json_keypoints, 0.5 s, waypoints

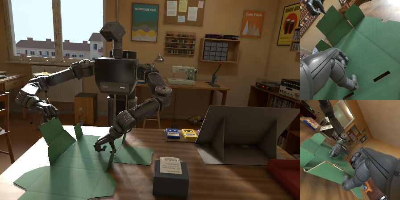R 563 -183 128, 22 51 -83, 26 79 55, 30, tips 14 10 91, 13 69 92, 5 37 62, -9 33 55, -18 33 50. L 580 74 1, 0 0 -100, -3 100 0, 30, tips 13 -10 91, 13 -68 91, 5 -37 62, -8 -34 55, -18 -33 50. Base. Camera 1424 346 494, -96 -8 -25, -10 99 6
{"right": {"points": [536.0, -243.9, 227.7, 556.3, -202.7, 114.0, 569.2, -163.1, 141.7], "thumb": [13.7, 10.2, 90.6], "index": [12.8, 68.6, 91.6], "middle": [5.1, 36.9, 62.4], "ring": [-8.6, 33.4, 55.4], "little": [-17.6, 32.7, 50.3]}, "left": {"points": [579.8, 74.4, 120.9, 579.3, 99.0, 0.9, 580.9, 49.4, 1.0], "thumb": [12.6, -10.2, 90.5], "index": [12.8, -68.5, 91.2], "middle": [5.1, -36.6, 62.2], "ring": [-8.3, -33.9, 55.2], "little": [-17.9, -32.7, 50.0]}, "base": [0.0, 0.0, 0.000]}

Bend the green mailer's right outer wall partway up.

{"right": {"points": [538.5, -138.7, 239.9, 558.1, -127.1, 119.4, 571.2, -81.1, 136.7], "thumb": [14.2, 9.9, 90.5], "index": [12.5, 68.9, 91.5], "middle": [5.1, 36.9, 62.3], "ring": [-8.6, 33.4, 55.2], "little": [-17.7, 32.7, 50.0]}, "left": {"points": [580.1, 74.8, 113.1, 579.1, 100.4, -7.0, 580.8, 48.1, -6.8], "thumb": [12.8, -10.0, 91.1], "index": [11.9, -72.1, 92.4], "middle": [5.1, -36.4, 62.3], "ring": [-8.4, -33.8, 54.6], "little": [-17.4, -32.7, 49.9]}, "base": [0.0, -0.1, 0.000]}
